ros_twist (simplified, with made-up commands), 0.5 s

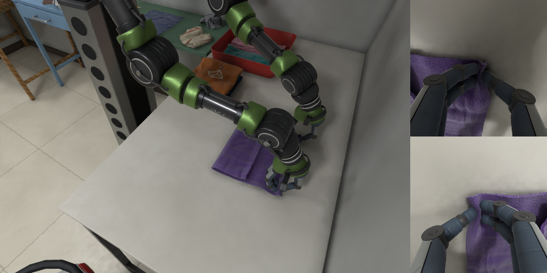R 652 -252 18, -3 0 -100, -100 -7 3, 4, tips 0 -11 146, 12 10 146, -12 10 146. L 662 -36 18, -3 0 -100, 100 -4 -3, 3, tips 0 11 146, 12 -9 146, -12 -9 146. Base. Camera 607 -671 659, -28 59 -76, 90 43 0

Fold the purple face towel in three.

right_twist: {linear: {x: 0.000, y: 0.000, z: 0.002}, angular: {x: 0.00, y: 0.00, z: 0.00}}
right_gripper: {position: 0.000}
right_thumb: {thumb_x: 0.000, thumb_y: 0.013, thumb_z: -0.003}
right_index: {index_x: 0.000, index_y: -0.010, index_z: 0.000}
right_middle: {middle_x: 0.000, middle_y: -0.011, middle_z: 0.000}
left_twist: {linear: {x: 0.000, y: 0.000, z: 0.000}, angular: {x: 0.00, y: 0.00, z: 0.00}}
left_gripper: {position: 0.000}
left_thumb: {thumb_x: 0.000, thumb_y: -0.003, thumb_z: -0.001}
left_index: {index_x: 0.000, index_y: 0.009, index_z: -0.002}
left_middle: {middle_x: 0.000, middle_y: 0.007, middle_z: -0.001}
cmd_vel: {linear: {x: 0.000, y: 0.000}, angular: {z: 0.000}}
